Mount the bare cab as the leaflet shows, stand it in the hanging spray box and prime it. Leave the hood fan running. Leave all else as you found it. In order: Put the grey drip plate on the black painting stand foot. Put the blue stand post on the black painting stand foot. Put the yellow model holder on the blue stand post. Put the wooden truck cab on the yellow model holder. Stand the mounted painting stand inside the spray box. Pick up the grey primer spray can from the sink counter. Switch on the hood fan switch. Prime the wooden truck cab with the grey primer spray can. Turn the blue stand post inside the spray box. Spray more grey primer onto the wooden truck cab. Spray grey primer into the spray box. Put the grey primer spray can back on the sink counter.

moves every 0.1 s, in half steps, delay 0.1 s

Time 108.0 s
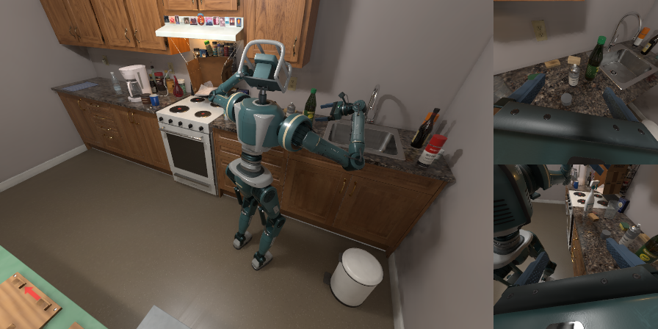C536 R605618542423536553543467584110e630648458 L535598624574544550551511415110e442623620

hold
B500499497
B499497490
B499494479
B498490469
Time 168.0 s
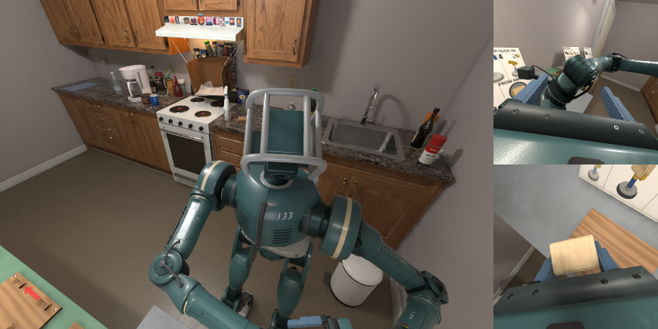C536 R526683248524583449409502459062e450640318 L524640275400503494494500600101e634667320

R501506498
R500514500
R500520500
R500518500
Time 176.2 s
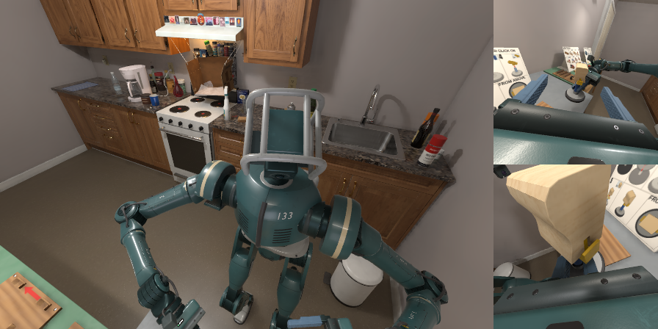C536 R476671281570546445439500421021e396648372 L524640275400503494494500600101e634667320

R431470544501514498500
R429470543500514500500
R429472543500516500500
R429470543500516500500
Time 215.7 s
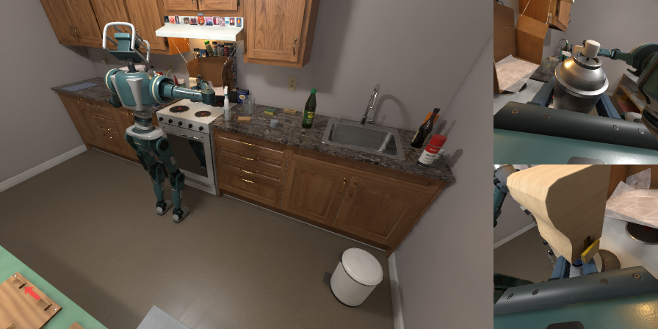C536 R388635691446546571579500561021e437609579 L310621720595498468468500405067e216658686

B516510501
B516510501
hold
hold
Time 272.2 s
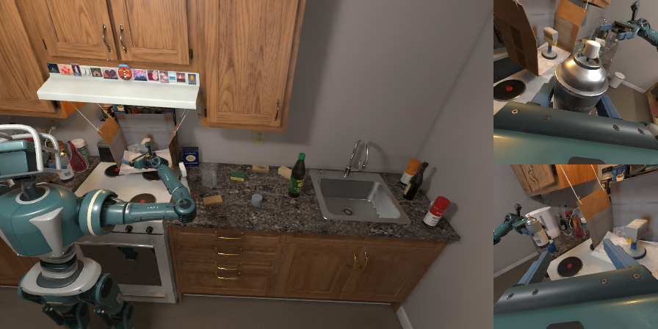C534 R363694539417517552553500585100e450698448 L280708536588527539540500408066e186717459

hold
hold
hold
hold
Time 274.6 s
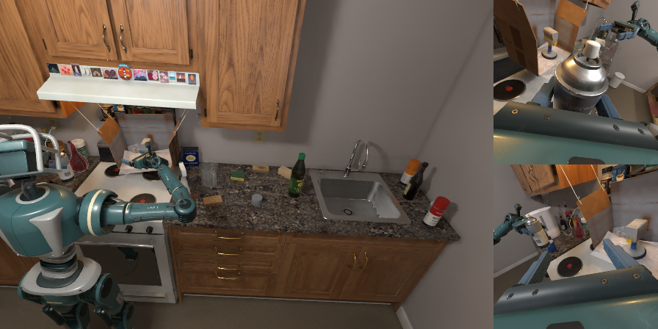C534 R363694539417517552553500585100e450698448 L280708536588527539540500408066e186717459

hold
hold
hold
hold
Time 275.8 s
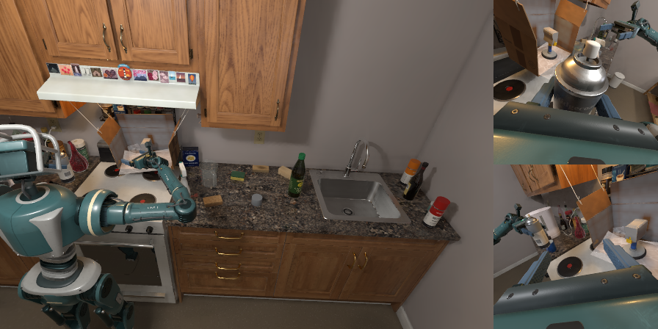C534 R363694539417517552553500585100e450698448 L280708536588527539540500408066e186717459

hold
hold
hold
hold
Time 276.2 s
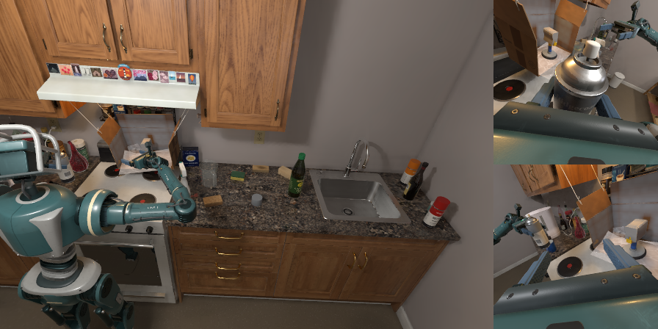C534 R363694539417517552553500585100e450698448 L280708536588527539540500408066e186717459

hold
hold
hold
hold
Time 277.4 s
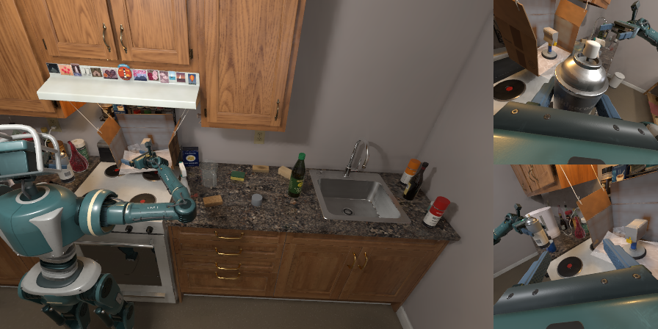C534 R363694539417517552553500585100e450698448 L280708536588527539540500408066e186717459

hold
hold
hold
hold
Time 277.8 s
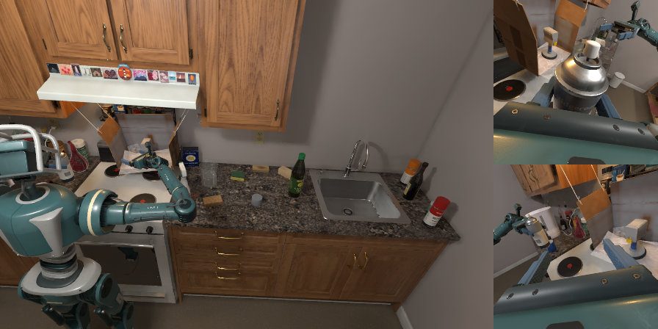C534 R363694539417517552553500585100e450698448 L280708536588527539540500408066e186717459

hold
hold
hold
hold
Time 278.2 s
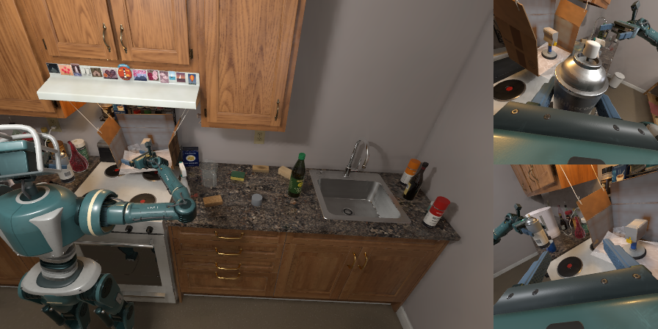C534 R363694539417517552553500585100e450698448 L280708536588527539540500408066e186717459

hold
hold
hold
hold
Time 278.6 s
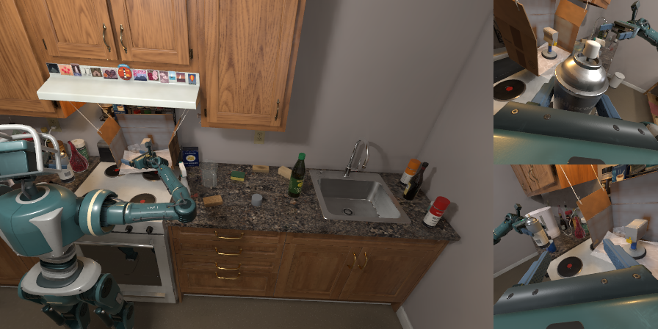C534 R363694539417517552553500585100e450698448 L280708536588527539540500408066e186717459

hold
hold
hold
hold
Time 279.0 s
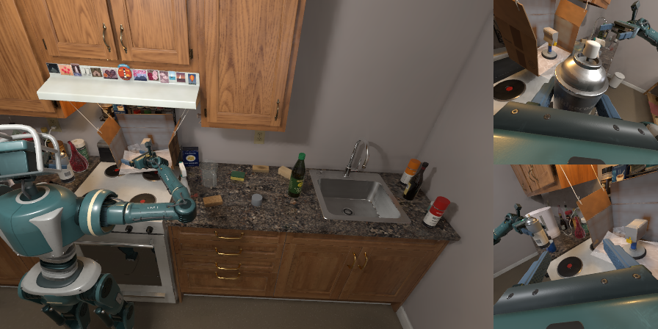C534 R363694539417517552553500585100e450698448 L280708536588527539540500408066e186717459

hold
hold
hold
hold
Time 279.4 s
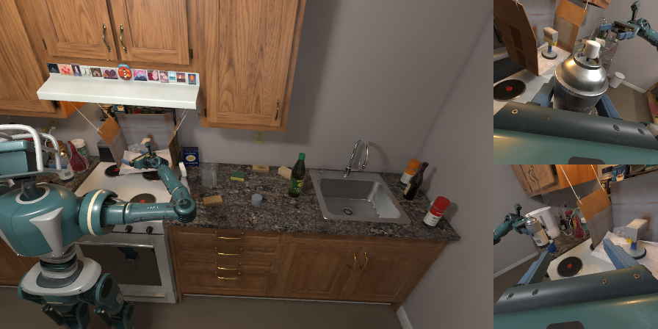C534 R363694539417517552553500585100e450698448 L280708536588527539540500408066e186717459

hold
hold
hold
hold
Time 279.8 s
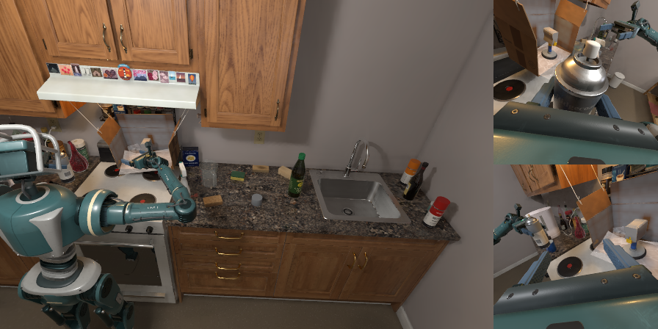C534 R363694539417517552553500585100e450698448 L280708536588527539540500408066e186717459

hold
hold
hold
hold
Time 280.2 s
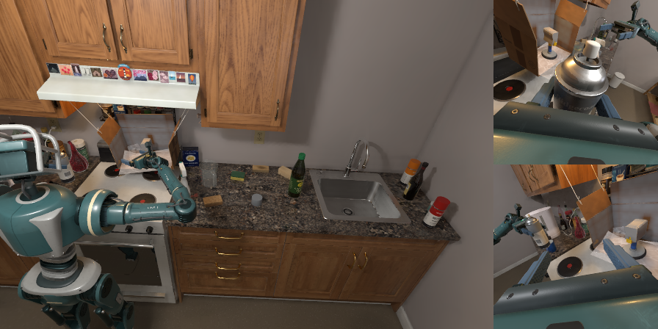C534 R363694539417517552553500585100e450698448 L280708536588527539540500408066e186717459

hold
hold
hold
hold
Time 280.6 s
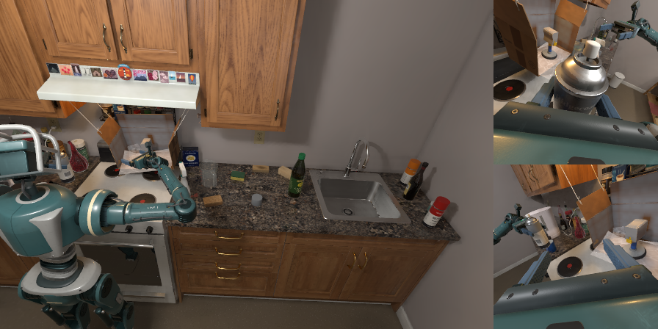C534 R363694539417517552553500585100e450698448 L280708536588527539540500408066e186717459

hold
R503490508491500501488 L519496504496502498500
R507478517483500504463 L542492508492506498500
R512466531475500505500 L568488514486508497500
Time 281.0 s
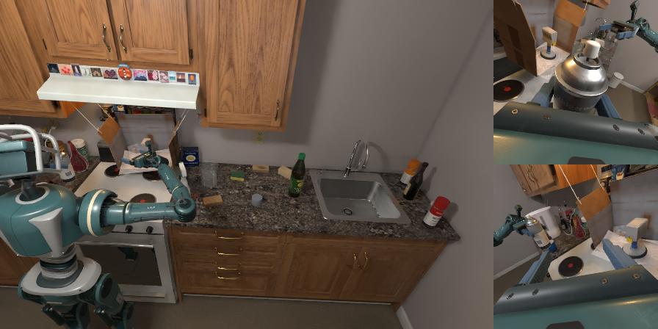C534 R363693540416519552553504585092e450699449 L282707536589527537539498408066e187718461

R514456539467500505460 L585484517482510498500
R514448541464500508460 L595482517481512496500
R516448540464500508460e480490567 L596482519481512496500
R514450539464498508460e478482566 L593484519481510496500
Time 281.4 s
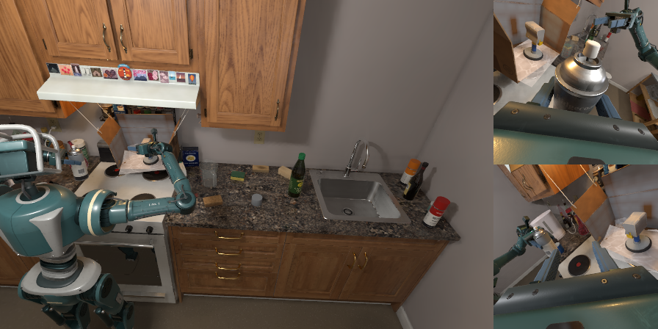C534 R367682549415527545552529581052e446699464 L303704541592530524530483406066e202723485

R513450537466498507460 L593482519481510496500
R510460532472500505460 L595482517481510496500
R509470523479500505466 L595482517481512496500
R505484511489500502500 L595482517481512496500
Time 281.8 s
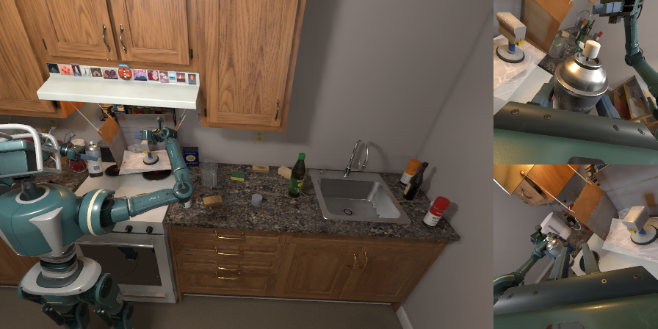C534 R369674555413532538549546574020e442696474 L321701544594531514523471407066e214722497

L593482519481512496500
L593480519481510496500
L593480519481510496500
L593482519479512495500
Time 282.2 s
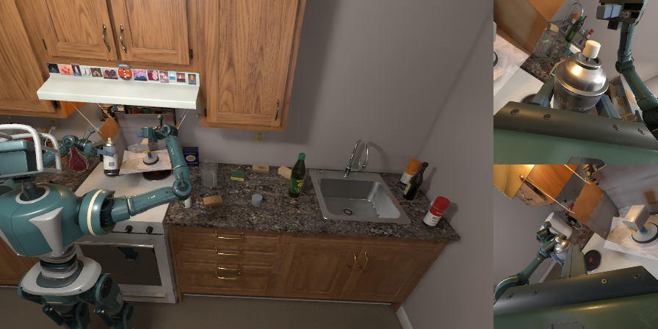C534 R369673556413533537549549572000e441695477 L341697548595530501514457411066e233719509

L590482518479510495500
L573484515483508497500
L551488511489506498500
L525494507
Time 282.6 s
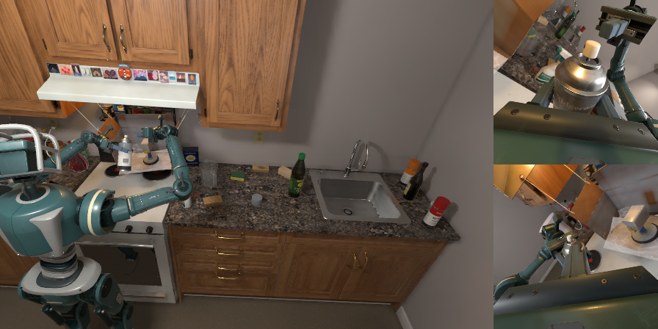C534 R369673556413533537549549572000e441695476 L359695551596527490506446416066e252714515

L507496503
hold
hold
L500498500
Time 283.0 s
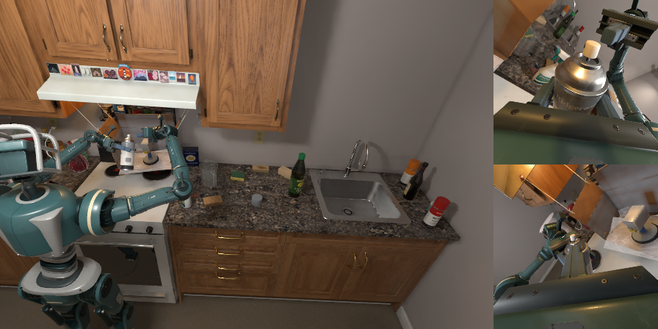C534 R369673556413533537549549572000e441695476 L361694552596526489506445417066e256713515

hold
hold
hold
hold
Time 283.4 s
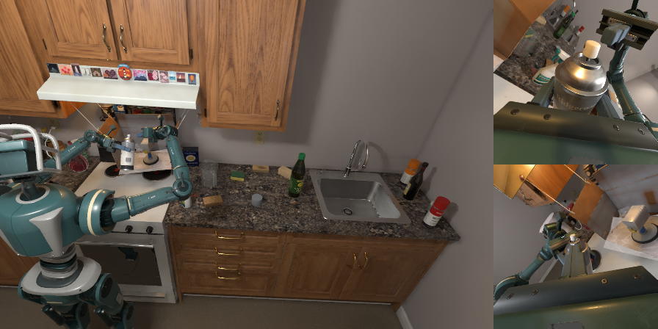C534 R369673556413533537549549572000e441695476 L361694552596526489506445417066e256713515

hold
L499498498497500499500
hold
hold
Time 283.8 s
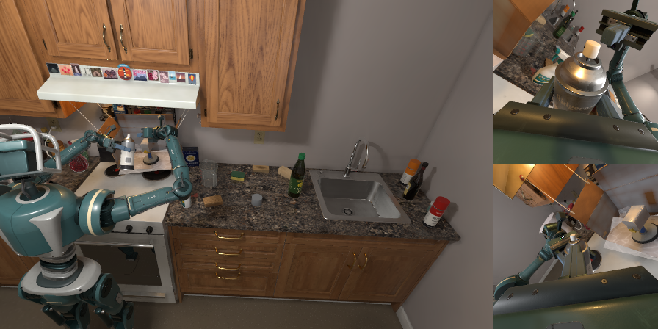C534 R369673556413533537549549572000e441695476 L361694552596526489505444417066e256713515

L500498500
hold
hold
hold
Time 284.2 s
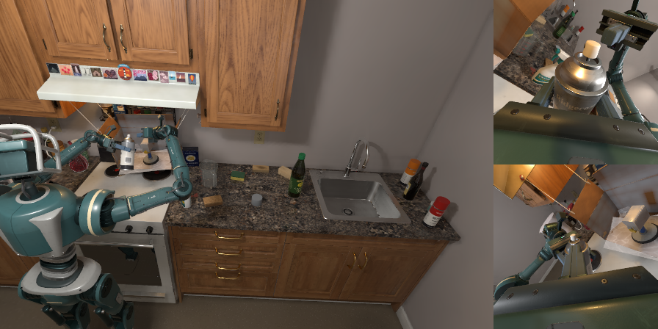C534 R369673556413533537549549572000e441695476 L361694552596526489505444417066e256713515

hold
hold
hold
hold
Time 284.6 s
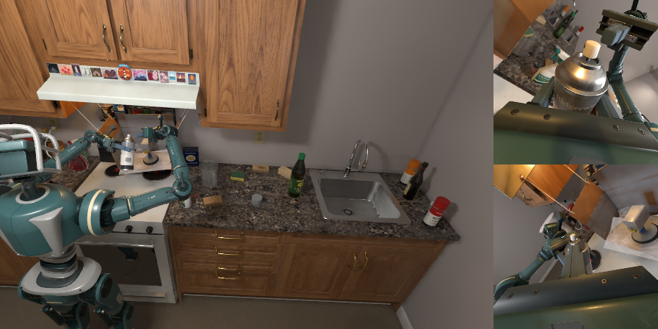C534 R369673556413533537549549572000e441695476 L361694552596526489505444417066e256713515

hold
hold
hold
hold
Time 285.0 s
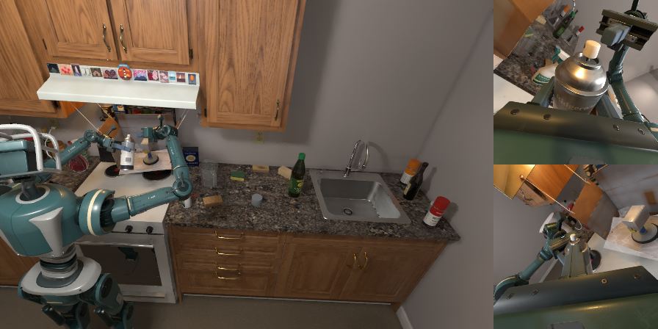C534 R369673556413533537549549572000e441695476 L361694552596526489505444417066e256713515

hold
hold
hold
hold
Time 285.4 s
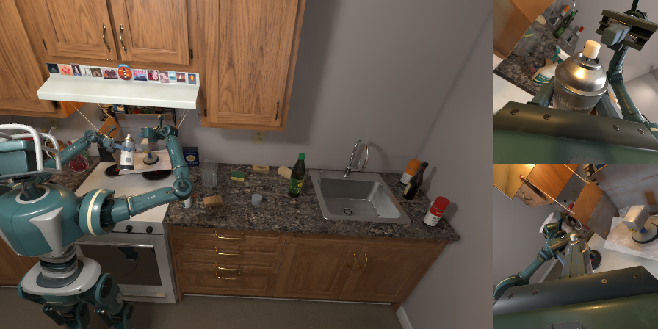C534 R369673556413533537549549572000e441695476 L361694552596526489505444417066e256713515

hold
hold
hold
hold
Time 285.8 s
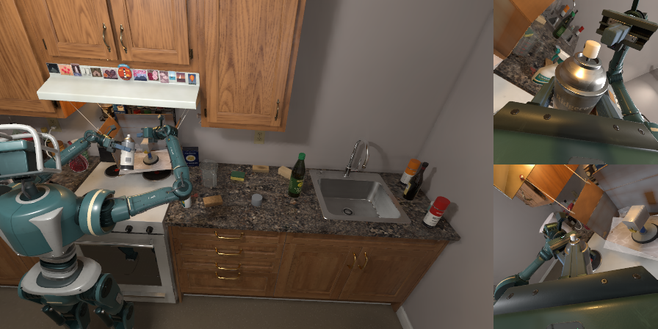C534 R369673556413533537549549572000e441695476 L361694552596526489505444417066e256713515

hold
hold
hold
hold
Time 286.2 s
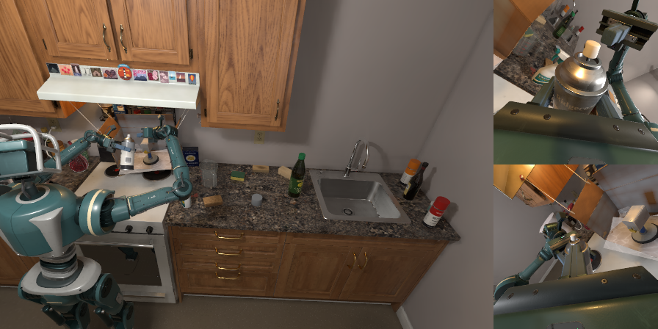C534 R369673556413533537549549572000e441695476 L361694552596526489505444417066e256713515

hold
hold
hold
hold
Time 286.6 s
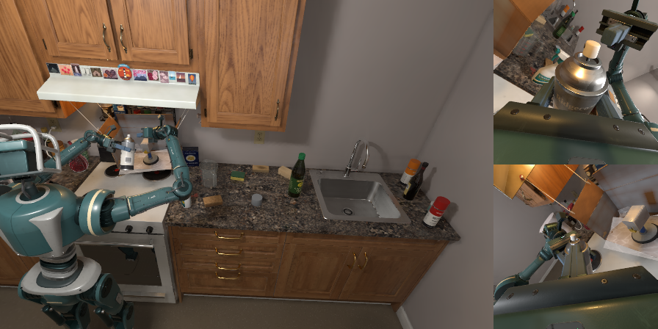C534 R369673556413533537549549572000e441695476 L361694552596526489505444417066e256713515

hold
hold
hold
hold
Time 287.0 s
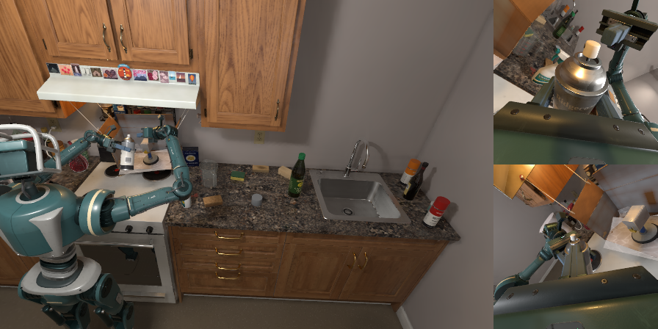C534 R369673556413533537549549572000e441695476 L361694552596526489505444417066e256713515

hold
hold
hold
hold
